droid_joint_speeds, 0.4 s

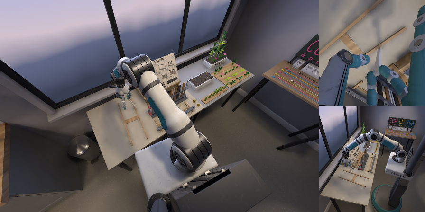R joints -15 56 76 1 47 104, 681 170 219, 0 1 -100, 1 -100 -1, 25, tips 0 -20 145, 105 -34 136, 13 17 147, -12 16 147, -108 -35 134. Torso joints 861. Base. Camera 8 159 1015, 50 -23 -83, -41 -91 0

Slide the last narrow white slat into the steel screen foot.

[0.11, -0.19, 0.12, 0.00, 0.07, -0.11, 0.86, 0.000, 0.000, 0.000, 0.000, 0.000, 0.000, 0.000, 0.000, 0.000, 0.000, 0.000, 0.000, 0.000, 0.000, 0.000, 0.000, 0.000, 0.000, 0.000]
